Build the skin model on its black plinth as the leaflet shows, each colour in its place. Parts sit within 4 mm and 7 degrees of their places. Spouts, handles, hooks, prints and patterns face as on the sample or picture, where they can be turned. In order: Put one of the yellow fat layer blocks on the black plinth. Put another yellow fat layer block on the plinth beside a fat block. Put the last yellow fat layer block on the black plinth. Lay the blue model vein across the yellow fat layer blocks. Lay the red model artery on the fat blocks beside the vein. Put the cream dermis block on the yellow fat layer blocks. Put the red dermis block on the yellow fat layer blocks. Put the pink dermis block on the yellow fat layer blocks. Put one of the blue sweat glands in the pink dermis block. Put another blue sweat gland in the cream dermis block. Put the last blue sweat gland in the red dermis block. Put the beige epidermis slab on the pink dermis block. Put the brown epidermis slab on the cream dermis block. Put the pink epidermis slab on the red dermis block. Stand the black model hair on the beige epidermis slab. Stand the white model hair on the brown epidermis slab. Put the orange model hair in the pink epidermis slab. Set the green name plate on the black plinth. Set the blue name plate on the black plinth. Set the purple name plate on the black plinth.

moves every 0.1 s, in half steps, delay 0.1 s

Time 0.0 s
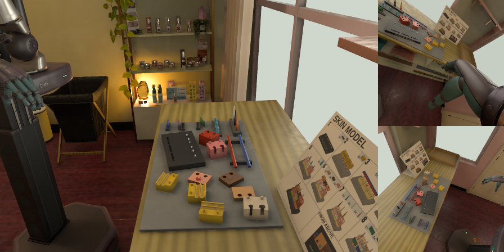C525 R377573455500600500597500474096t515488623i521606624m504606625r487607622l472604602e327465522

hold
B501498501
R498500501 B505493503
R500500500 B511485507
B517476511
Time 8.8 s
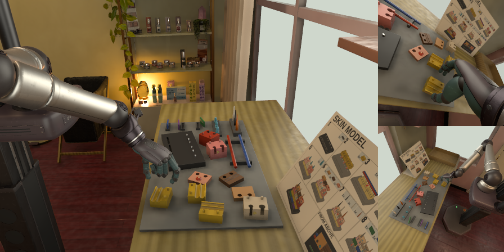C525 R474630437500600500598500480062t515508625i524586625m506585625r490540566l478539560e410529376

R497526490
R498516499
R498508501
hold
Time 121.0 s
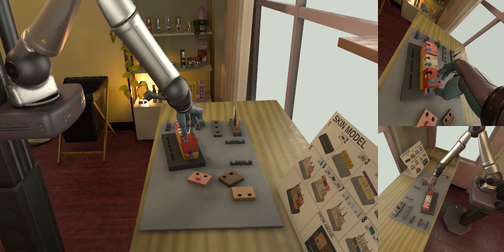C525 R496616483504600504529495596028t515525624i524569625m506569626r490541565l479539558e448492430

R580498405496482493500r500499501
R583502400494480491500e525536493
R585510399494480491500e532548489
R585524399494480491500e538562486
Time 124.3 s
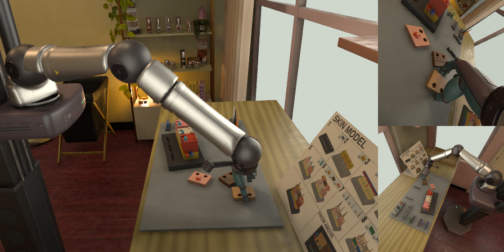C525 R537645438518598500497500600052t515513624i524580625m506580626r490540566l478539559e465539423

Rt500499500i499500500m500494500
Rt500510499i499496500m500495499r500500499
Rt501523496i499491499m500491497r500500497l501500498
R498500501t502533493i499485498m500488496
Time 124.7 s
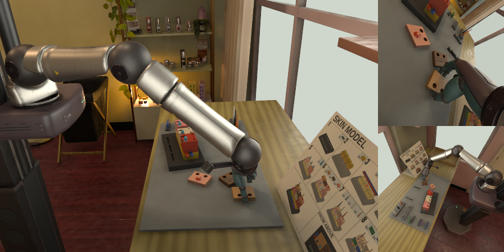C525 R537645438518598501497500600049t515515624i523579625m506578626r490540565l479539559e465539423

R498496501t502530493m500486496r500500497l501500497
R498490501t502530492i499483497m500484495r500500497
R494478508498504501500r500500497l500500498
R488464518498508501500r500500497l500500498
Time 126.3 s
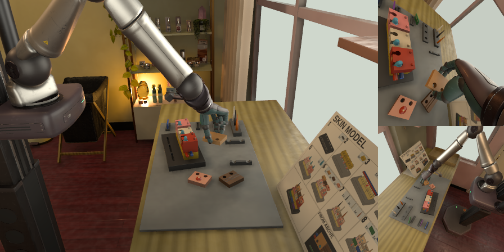C525 R516614478515598490557500582048t515515624i524578625m506578625r490543556l478542551e449493430

R439494601499546502500
R439496601500546500500e528554472
R441494600499548498500e537552501
R442496602499548498500e546550527
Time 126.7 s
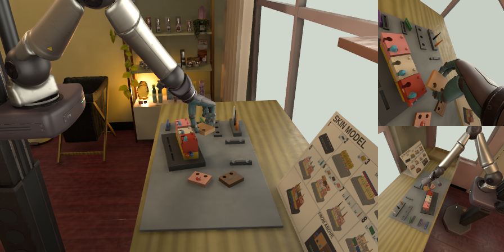C525 R508614492511599487574501568048t515515624i524578625m506578625r490543556l478542551e451497427

R442496602499548498500
R442498602500548500500
R442498602500548500500
R443498600500546500500e541528611
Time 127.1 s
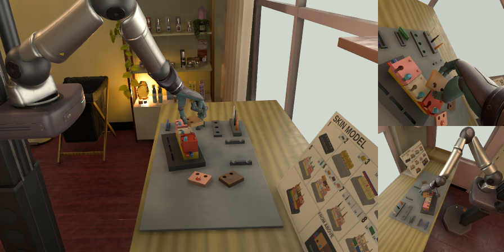C525 R498614510507599485590500543048t515515624i524578625m506578625r490543556l478542551e460505437

R447498590499542498500e534530607
R456502576499536498500
R468508552499526498500
R479516532500516500500
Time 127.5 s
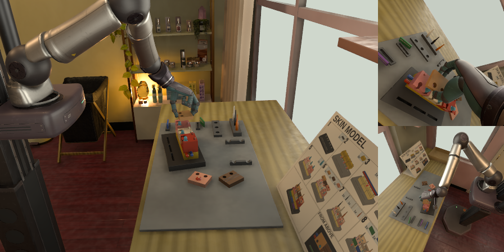C525 R491614523504599483597500525048t515515624i524578625m506578625r490543556l478542551e464508449

R489518513
R493516504
hold
R498504499
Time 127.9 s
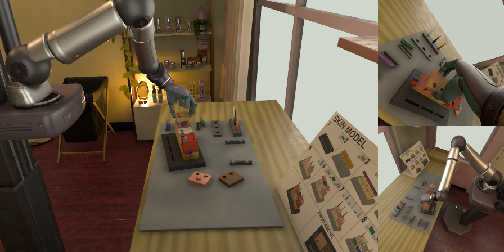C525 R489617525503599483598500520048t515515624i524578625m506578625r490543556l478542551e466511456

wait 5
R499498496
hold
hold
hold
R499500498501498502500
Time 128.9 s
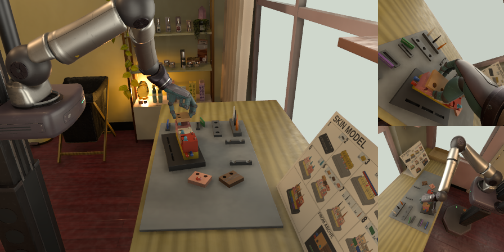C525 R489617525504599483598500520048t515515624i524578625m506578625r490543556l478542551e466511456

R499504498
R499508498501498502500
R499510498
R499512498
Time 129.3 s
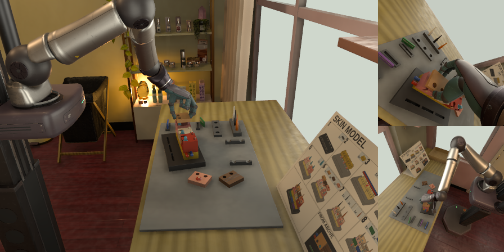C525 R490618525503599483598501521048t515515624i524578625m506578625r490543556l478542551e466512455

R499512498
R498512499
R498512499
R498512499
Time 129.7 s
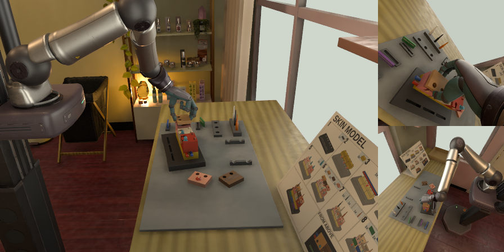C525 R490620525503599483598501521048t516515624i524578625m506578625r490543556l478542551e467513456

R498514499
R497512497
R497510497t501531492m500485496
hold
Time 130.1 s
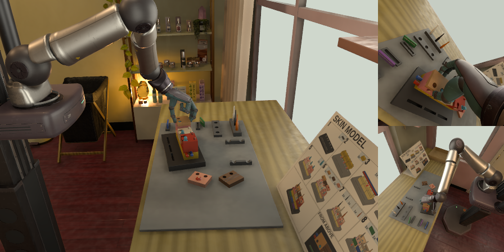C525 R490622526503599483598501521047t516515624i524578625m506578625r490543556l478542551e467515457

hold
R499508496
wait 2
R497504497t501516498i499492499m500493499
R497502497t500501500i500500501m500500501
R497500497t500498500i500502500m500502500
R497498497t500496500i500504500m500504500
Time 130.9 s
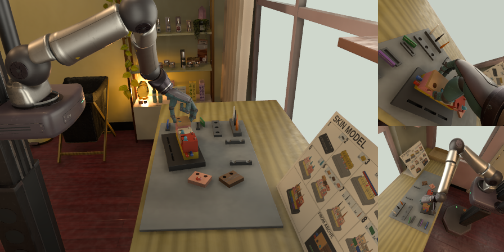C525 R490622526503599483598501521051t515513624i524579626m506579626r490543556l478542551e467515457

R497488497t500492500i500508500m500508500r500499502l500499501
R498478494500500500500i500508500m500507500r500496503l501497503e497490488
R505466486500504500500t500497500i500503500m500504500r500499505l501498505
R512460474502512499500t500501500r500499504
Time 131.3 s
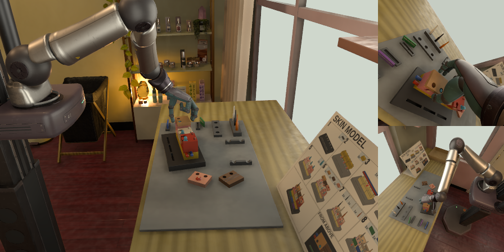C525 R490620525502599483598501521066t515506624i524587625m506586626r490540559l479539554e467513455

R528464449504524501500m500499500r500500506l500500502
R541476427504534501500t500501500r500499505l500501503
R552486408506544500500e489492443
R558494398506548500500r500500502e491498440
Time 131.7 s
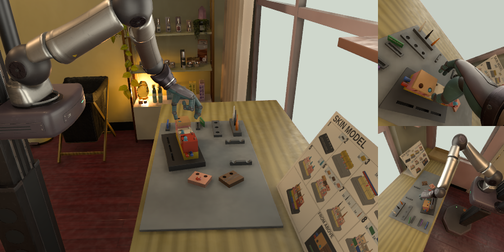C525 R495616516500599485600501506063t515508624i524586625m506586626r490540565l478540558e465510449

R563498393508550498500l500500501e491502440
R562498391508552498500e489502443
R562498391508552498500l500499501e488502447
R562498391505552497500e489506451
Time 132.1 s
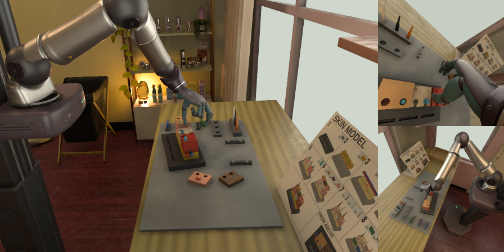C525 R505615500497599490598501478063t515508624i524586625m506586626r490540566l478540559e463510439

R562502391505552497500
R562508391505552497500l501500501
R562522391507554496500
R560538391507552494500
